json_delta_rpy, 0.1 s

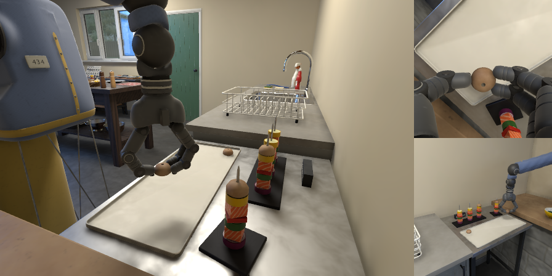R 710 -267 102, 0 0 -100, 74 68 0, 30, tips 0 -28 158, 15 24 159, -15 24 160. Camera 917 -664 340, -24 91 -34, 97 25 1

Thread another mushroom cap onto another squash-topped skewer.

{"arm": {"position": {"x": 15.9, "y": 14.8, "z": 6.3}, "rotation": {"roll": 0.2, "pitch": -0.1, "yaw": 2.6}, "grip": 0.09}}
